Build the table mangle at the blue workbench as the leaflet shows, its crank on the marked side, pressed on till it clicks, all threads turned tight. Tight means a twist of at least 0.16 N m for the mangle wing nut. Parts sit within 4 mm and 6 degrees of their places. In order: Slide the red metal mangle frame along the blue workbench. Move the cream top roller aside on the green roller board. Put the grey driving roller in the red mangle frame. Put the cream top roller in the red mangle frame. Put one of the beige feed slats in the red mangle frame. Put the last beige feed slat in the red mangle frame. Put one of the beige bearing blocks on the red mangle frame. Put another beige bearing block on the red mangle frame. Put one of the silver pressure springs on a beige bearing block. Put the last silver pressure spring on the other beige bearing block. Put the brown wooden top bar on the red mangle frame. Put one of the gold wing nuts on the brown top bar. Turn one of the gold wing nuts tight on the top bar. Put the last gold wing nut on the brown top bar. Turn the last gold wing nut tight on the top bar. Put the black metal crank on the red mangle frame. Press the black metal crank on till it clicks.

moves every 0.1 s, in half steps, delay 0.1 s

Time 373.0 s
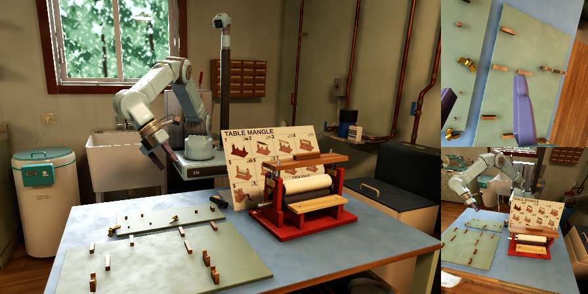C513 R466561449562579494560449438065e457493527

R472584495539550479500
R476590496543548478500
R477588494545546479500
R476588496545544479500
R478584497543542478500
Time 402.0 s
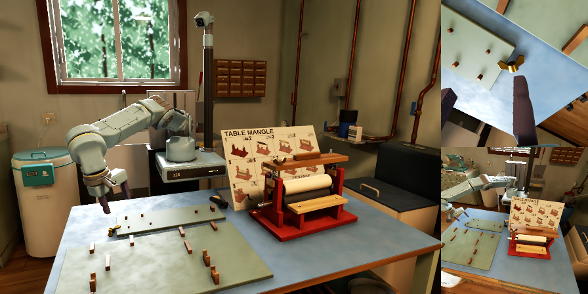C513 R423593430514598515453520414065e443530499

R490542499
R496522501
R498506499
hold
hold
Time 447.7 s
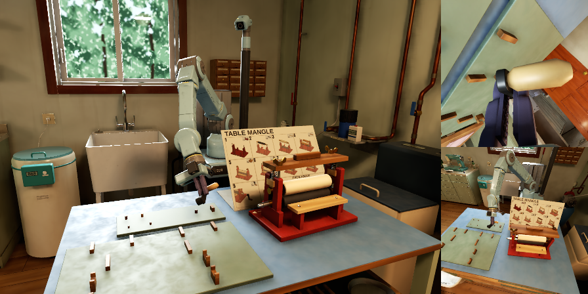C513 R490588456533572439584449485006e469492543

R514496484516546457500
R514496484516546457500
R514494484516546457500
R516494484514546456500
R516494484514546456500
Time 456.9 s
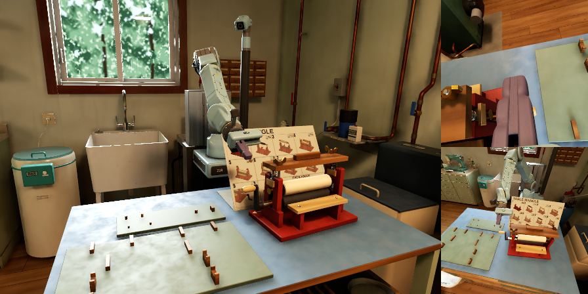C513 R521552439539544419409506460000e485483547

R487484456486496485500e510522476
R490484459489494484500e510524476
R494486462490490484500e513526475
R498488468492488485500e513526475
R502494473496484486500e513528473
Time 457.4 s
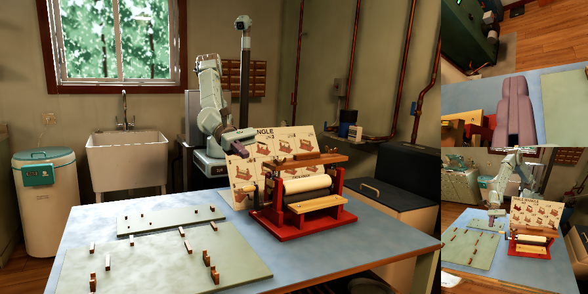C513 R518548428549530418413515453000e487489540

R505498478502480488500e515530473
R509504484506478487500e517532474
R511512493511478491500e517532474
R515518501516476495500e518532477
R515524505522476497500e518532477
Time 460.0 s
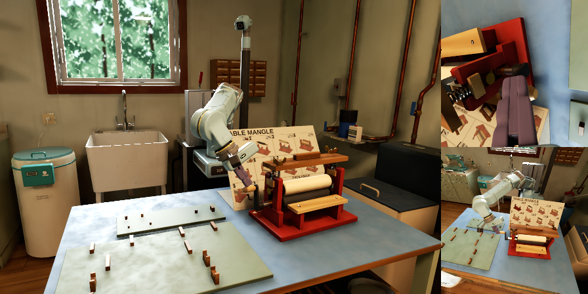C513 R522573438557582492422550463000e507518522

R506522521
R496510532
R490504537
R487504540
R487508540
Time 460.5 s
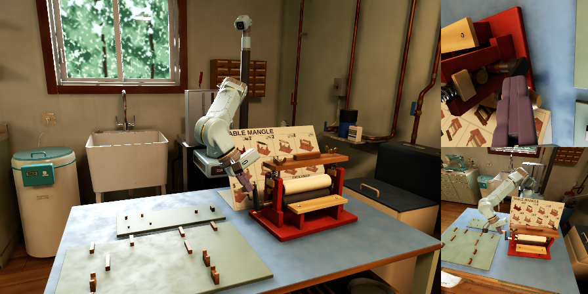C513 R523579445556582491421550463000e510511525

R486516537
R487522532
R489528528502500501500
R490534524
R491538520
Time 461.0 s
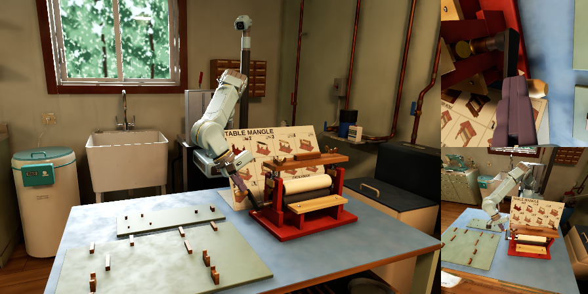C513 R519584454556582492421550463000e511505528

R492538516
R496540511
R498542506
R500542500
R502542494
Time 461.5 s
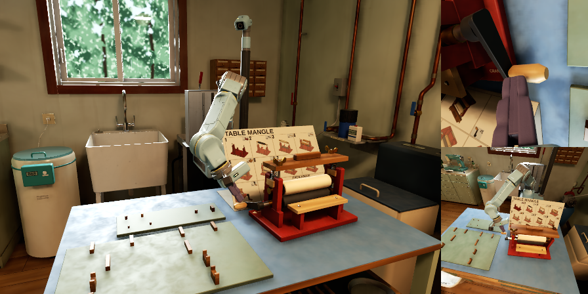C513 R518594458556583492421550463000e510508527

R504540487
R504538480
R506534475
R508528471
R509520473
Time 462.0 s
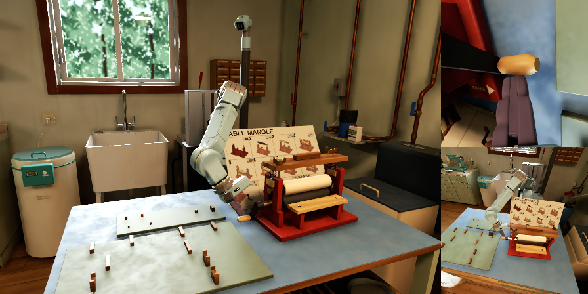C513 R519605454556582492421550463000e510517522

R508516477
R506510481
R504508482
R501504490
hold
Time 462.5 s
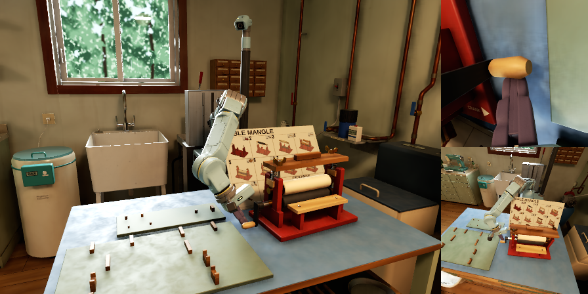C513 R521609448556583492421550463000e510525519

hold
hold
hold
R494494506
R485484512
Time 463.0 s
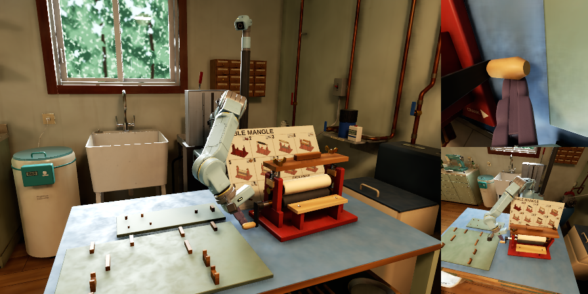C513 R521609448556583492421550463000e510525519

R475468511
R468458506500500500540
R466448499
R464442494
R462438487
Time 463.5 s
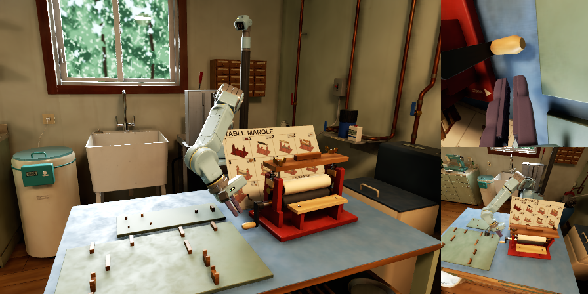C513 R514600449556582492421550463011e507518522

R461438485
R469448486
R480464489
R489482494
hold
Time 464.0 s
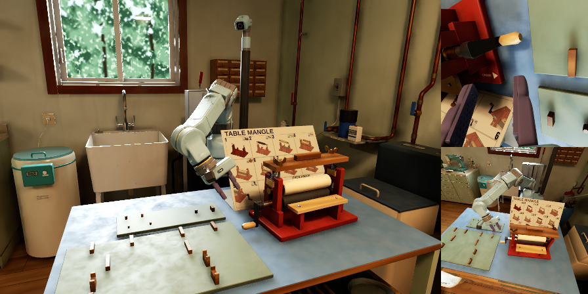C513 R506585446556583492421550463040e501515523

hold
hold
hold
hold
hold
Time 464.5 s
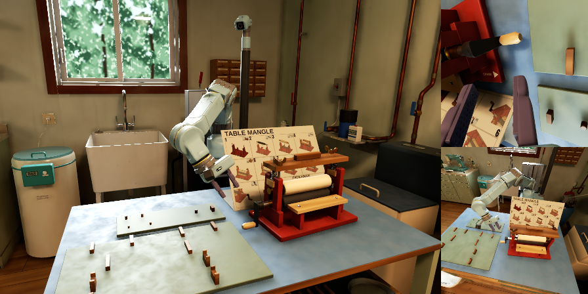C513 R505584446556583492421550463040e500515523

hold
hold
hold
hold
hold
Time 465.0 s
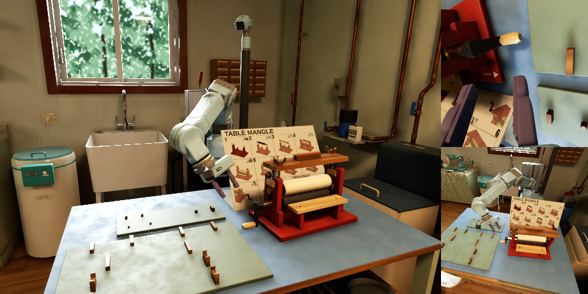C513 R505585446556583492421550463040e500515523

hold
hold
hold
hold
hold
hold
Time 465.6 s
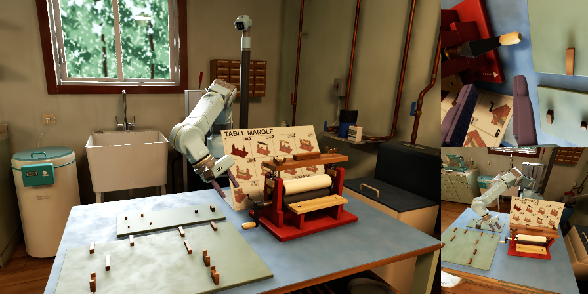C513 R505585446556583492421550463040e500515523

hold
hold
hold
hold
hold
hold
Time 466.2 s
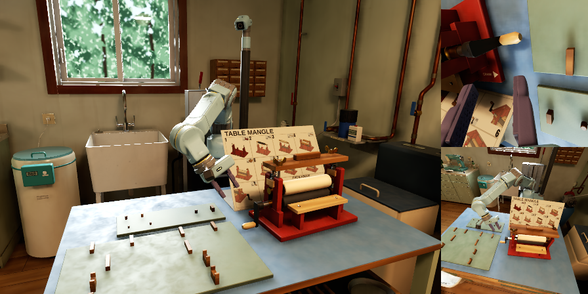C513 R505585446556583492421550463040e500515523

hold
hold
hold
hold
hold
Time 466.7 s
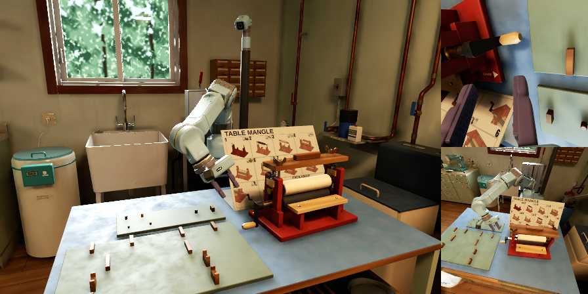C513 R505585446556583492421550463040e500515523

hold
hold
hold
hold
hold
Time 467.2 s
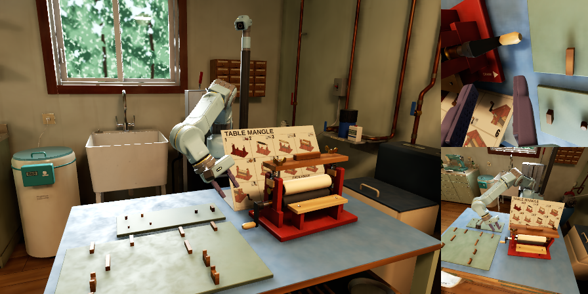C513 R505585446556583492421550463040e500515523

done
